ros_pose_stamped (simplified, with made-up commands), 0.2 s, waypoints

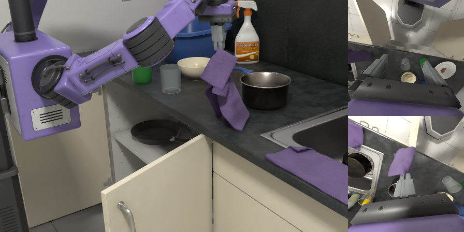R 505 -329 628, 10 3 -99, -55 83 -3, 3. L 359 -3 752, 0 0 -100, 0 100 0, 94. Camera -259 -1333 941, 48 79 -39, 85 -53 -4
right_pose: {position: {x: 0.5055, y: -0.3294, z: 0.6278}, orientation: {x: -0.290, y: 0.956, z: -0.002, w: 0.052}}
right_gripper: {position: 0.0029}
left_pose: {position: {x: 0.3586, y: -0.0029, z: 0.7518}, orientation: {x: 0.000, y: -1.000, z: 0.000, w: 0.000}}
left_gripper: {position: 0.0940}

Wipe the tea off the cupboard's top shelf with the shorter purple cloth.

right_pose: {position: {x: 0.4531, y: -0.2885, z: 0.6107}, orientation: {x: -0.401, y: 0.916, z: 0.002, w: 0.014}}
right_gripper: {position: 0.0002}
left_pose: {position: {x: 0.3590, y: -0.0029, z: 0.7513}, orientation: {x: 0.000, y: -1.000, z: 0.000, w: 0.000}}
